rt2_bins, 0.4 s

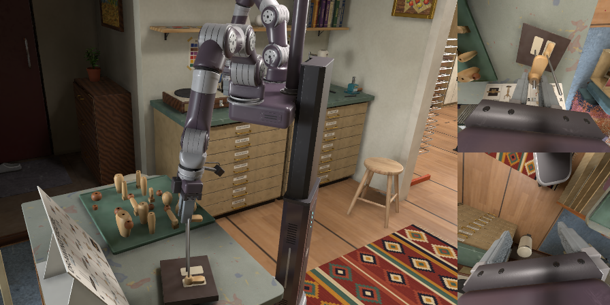R 305 -277 359, 0 0 -100, 0 100 0, 94. L 66 622 220, 9 8 -99, -67 74 0, 24. Base. Camera -376 1427 799, 34 -86 -39, -92 -38 4

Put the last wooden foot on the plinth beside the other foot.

0 128 128 128 128 128 128 0 127 126 124 152 103 127 205 128 128 128
